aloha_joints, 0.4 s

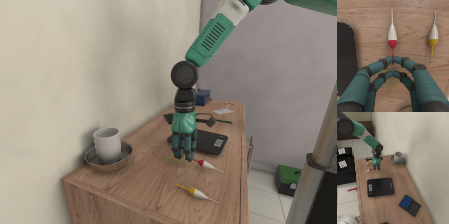R joints 58 69 75 2 38 -70, 368 -479 44, -1 5 -100, 98 18 0, 0, tips 18 -7 147, 18 8 147, -18 6 146, -18 -7 146. Torso joints 966. Camera 771 -276 337, -79 -53 -31, -56 83 1
[1.009, 1.207, 1.318, 0.035, 0.667, -1.221, 0.00, 0.018, -0.007, 0.147, 0.018, 0.008, 0.147, -0.018, 0.006, 0.146, -0.018, -0.007, 0.146, 0.966]

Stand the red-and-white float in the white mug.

[1.007, 1.134, 1.349, 0.033, 0.710, -1.217, 0.00, 0.018, -0.001, 0.145, 0.018, 0.000, 0.144, -0.018, 0.000, 0.144, -0.018, -0.001, 0.144, 0.966]
